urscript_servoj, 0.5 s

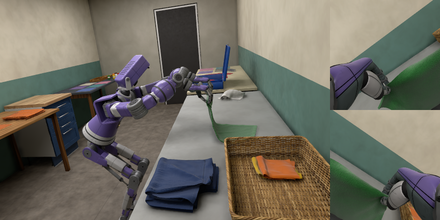R joints 135 41 -74 84 -124 68 -134, 722 -186 233, 36 4 -93, 93 0 36, 2, tips 14 41 123, 19 58 126, 3 58 126, -12 51 122. L joints 137 21 -77 78 47 -76 58, 722 41 234, 36 0 -93, -93 0 -36, 0, tips 17 -42 123, 21 -56 126, 4 -53 125, -12 -49 121. Torso joints 253. Base. Camera 789 -1558 608, -23 93 -28, 97 20 -12
servoj([2.3607, 0.7153, -1.2886, 1.4715, -2.1673, 1.1880, -2.3460]) # right
rq_move(251) # right
set_thumb([0.014, 0.041, 0.123]) # right
set_index([0.019, 0.058, 0.126]) # right
set_middle([0.003, 0.058, 0.126]) # right
set_ring([-0.012, 0.051, 0.122]) # right
servoj([2.3984, 0.3587, -1.3372, 1.3614, 0.8287, -1.3316, 1.0036]) # left
rq_move(255) # left
set_thumb([0.017, -0.042, 0.123]) # left
set_index([0.021, -0.056, 0.126]) # left
set_middle([0.004, -0.053, 0.125]) # left
set_ring([-0.012, -0.049, 0.121]) # left
set_torso([0.253])
set_base([0.000, 0.000, 0.0000])

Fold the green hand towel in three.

servoj([2.3106, 0.8137, -1.2957, 1.6705, -2.1986, 1.2202, -2.2399]) # right
rq_move(255) # right
set_thumb([0.018, 0.063, 0.114]) # right
set_index([0.020, 0.042, 0.120]) # right
set_middle([0.004, 0.049, 0.122]) # right
servoj([2.3688, 0.4354, -1.3700, 1.5646, 0.8188, -1.3913, 1.1247]) # left
set_thumb([0.017, -0.056, 0.117]) # left
set_index([0.020, -0.044, 0.121]) # left
set_middle([0.004, -0.050, 0.123]) # left
set_torso([0.252])
